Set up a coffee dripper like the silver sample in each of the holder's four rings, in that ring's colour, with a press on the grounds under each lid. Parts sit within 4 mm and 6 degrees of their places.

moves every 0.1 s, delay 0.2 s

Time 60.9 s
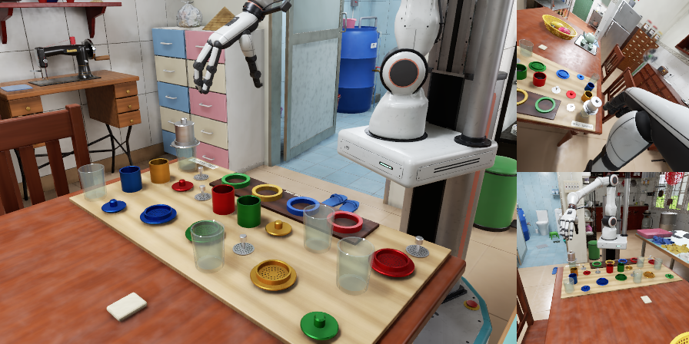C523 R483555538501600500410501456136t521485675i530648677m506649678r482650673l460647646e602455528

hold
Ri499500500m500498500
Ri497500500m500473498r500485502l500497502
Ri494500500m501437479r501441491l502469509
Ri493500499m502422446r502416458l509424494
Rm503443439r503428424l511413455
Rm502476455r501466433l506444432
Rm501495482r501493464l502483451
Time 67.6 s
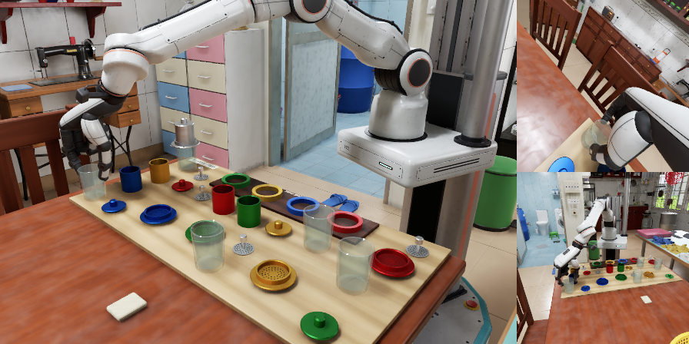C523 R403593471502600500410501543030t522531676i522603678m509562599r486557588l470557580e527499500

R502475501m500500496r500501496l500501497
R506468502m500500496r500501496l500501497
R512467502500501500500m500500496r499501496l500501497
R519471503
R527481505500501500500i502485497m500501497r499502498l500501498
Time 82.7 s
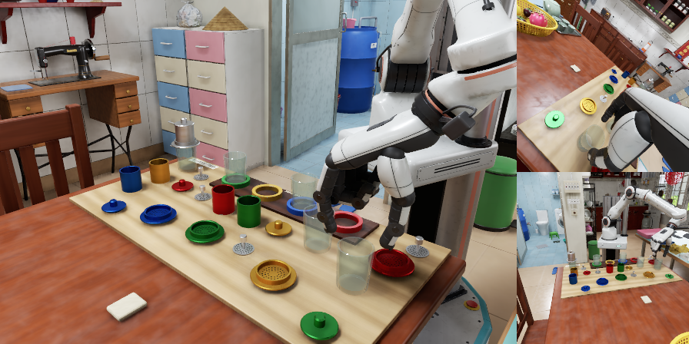C523 R538583386500600501414500552043t521522677i521611678m509562605r486557594l470555585e587480468

hold
R500504502
R500509502501500500500t500504500i500497500
R500516502t500510500i500492500
R500519501t500513500i500488500
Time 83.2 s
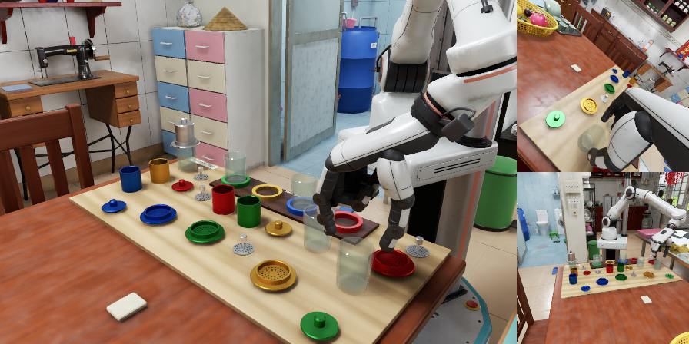C523 R538584386500600500414500552043t521522677i521611678m509562605r486557594l470555585e587480468

R500515502t500502500i500499500
R500506502t500504499i500496499m500500499r500500499l500500499
Rt501510498i501490498m500499495r500500496l500500496
Rt501515497i501486497l501500496
Rm500500495r500500496l501501496
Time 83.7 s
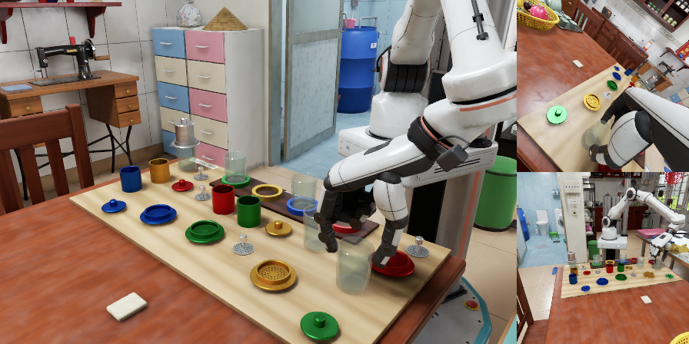C523 R538592387500600501414500552033t521529677i522605678m509562605r486557593l470555585e587483466

Rt501515497i502485497m500500495r499500496l501501496
R501498501r499500496
R501494501m500500496r500501496l500501497
R500487501m500500496r500501496l500501497
R500476503
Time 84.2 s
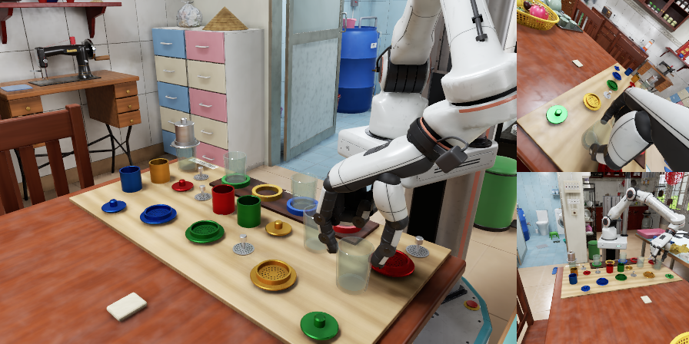C523 R538592387500600501414500552030t522531676i522603678m509561597r486557587l470557578e587483466

R501467507500499500500m500500496r500501496l500501497
R502463514500497500500
R503464521500496500500m500501497r499502497l500501498
R504469531500496500500
R505477538500496500500m500502498r499502499l500501499
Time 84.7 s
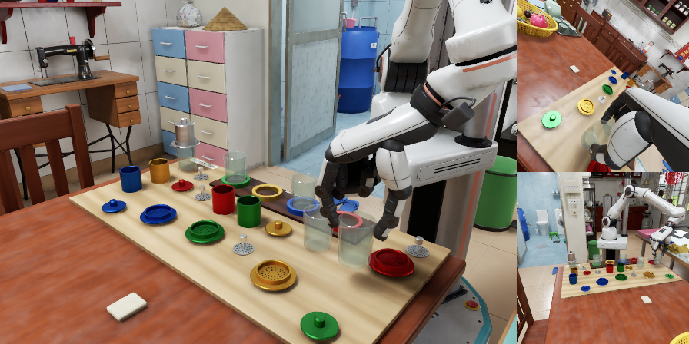C523 R539579389500600501413500550030t522531676i522603678m509562591r486558581l469558574e588476472

R505486546500495501500
R506493552501495501500
R507500554501495500500
R506506551501496500500
R505514543501496500500
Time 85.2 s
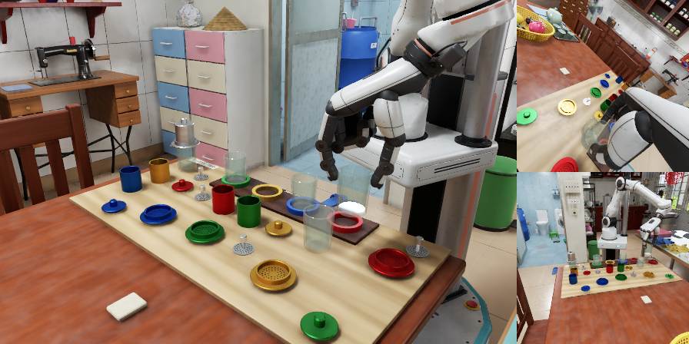C523 R541569411500600500409500541031t522531676i522603678m509564589r485560580l469560573e592462495

R504519533501497500500
R503521521501498500500
R501520512
R500517506501499500500
R500513504
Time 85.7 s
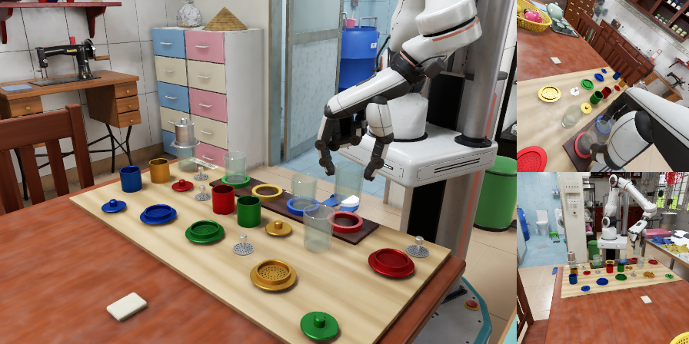C523 R544577431500600499406500534031t522531676i522603678m509564589r485560580l469560573e595457511

R500508502
R500504501
hold
R500500501
hold
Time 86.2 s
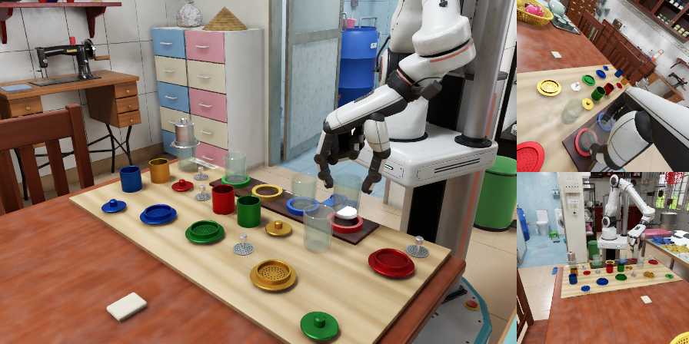C523 R544584433500600500406500534031t522531676i522603678m509564589r485560580l469560573e594457508

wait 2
R500501501
R501504501
R501507501
R500508501t501511498i501489498
R500508501t500504500i500496500
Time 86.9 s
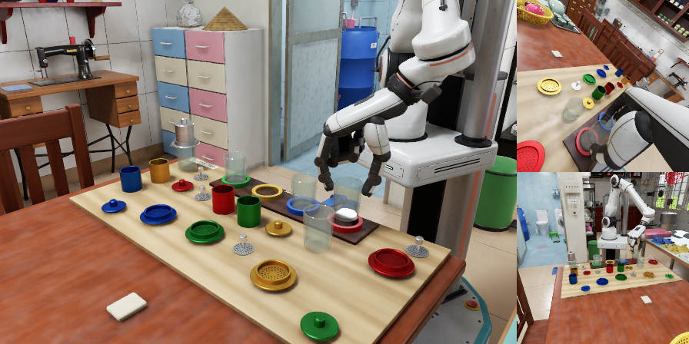C523 R545585433500600500406500534031t522531676i522603678m509564589r485560580l469560573e594458507

R500507501t500499500i500501500
R500505501t500499500i500501500
R500503501t500498500i500502500
Rt500498500i500502500
Rt500496500i500504500
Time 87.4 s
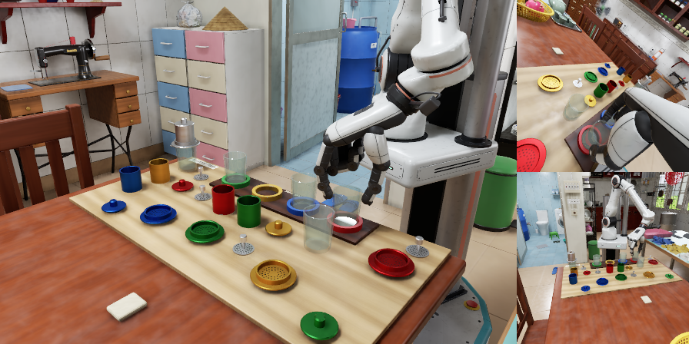C523 R545589433500600500406500533034t522529677i522605678m509564589r485560580l469560573e594458505

Rm500500501r500500501l500500501
Rt500496500i500502500m500499507r500498506l500500504
R499498501m500497510r500498505l501497507
R499492501m500498511r500498510l502495506
R500485501t500498500i500502500m500500509l501497506
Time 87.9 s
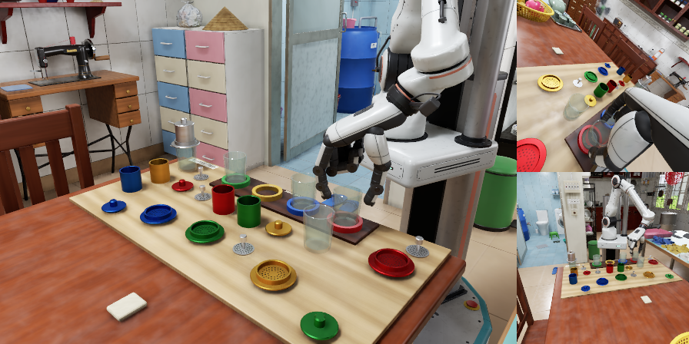C523 R545590433500600500406500534040t522525677i522609678m509563593r486559583l468559575e594458504

R498480499m500501506r500499506l501499505
R494477494r500500503
R485482485m500500502r500500502l501500502
R477489476
R474496473r500500501
